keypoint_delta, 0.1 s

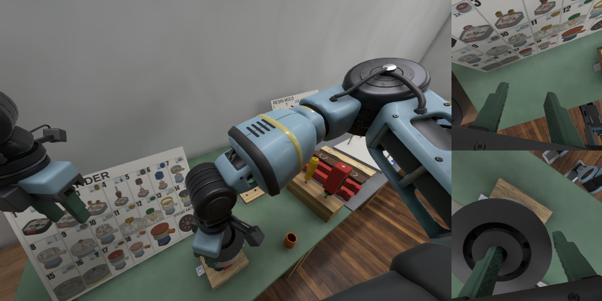R -22 416 172, 2 100 0, -24 1 -97, 62. L -307 287 176, 0 100 -1, 100 0 -5, 44. Base. Head -16 36. Camera 566, 0 59 80, 100 0 0

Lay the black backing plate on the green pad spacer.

R500497500502500508498500492 L500500500 B500500500
